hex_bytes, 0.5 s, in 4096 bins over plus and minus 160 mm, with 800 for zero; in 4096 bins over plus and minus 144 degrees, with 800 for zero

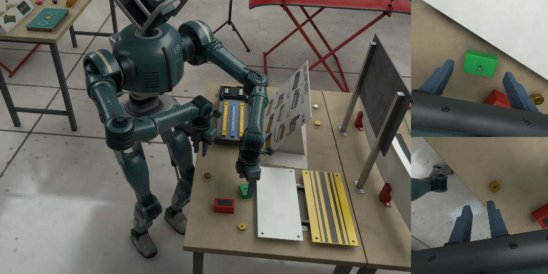R 11 973 1038, 0 100 0, 86 0 -51, 25. L 182 1039 937, -1 100 0, 24 0 -97, 80. Base. Camera 1092, 2 66 75, 100 -3 0

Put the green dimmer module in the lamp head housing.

800800800800800800C62809801953800800800469800800800
